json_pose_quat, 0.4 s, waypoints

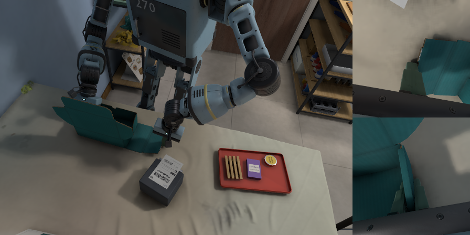R 481 -115 25, 57 14 -81, 25 -97 1, 12. L 382 231 21, 3 -14 -99, 23 -96 14, 0. Base. Camera 866 504 863, -58 -28 -77, -50 86 7
{"right": {"position": [0.481, -0.115, 0.025], "rotation": [0.035, -0.943, -0.121, -0.308], "gripper": 0.012}, "left": {"position": [0.382, 0.231, 0.021], "rotation": [0.071, 0.991, 0.117, 0.007], "gripper": 0.000}, "base": [0.000, 0.000, 0.000]}

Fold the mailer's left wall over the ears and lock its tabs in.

{"right": {"position": [0.481, -0.114, 0.020], "rotation": [0.038, -0.941, -0.126, -0.311]}, "left": {"position": [0.395, 0.174, 0.058], "rotation": [0.138, 0.983, 0.117, 0.015]}, "base": [-0.001, 0.000, 0.000]}
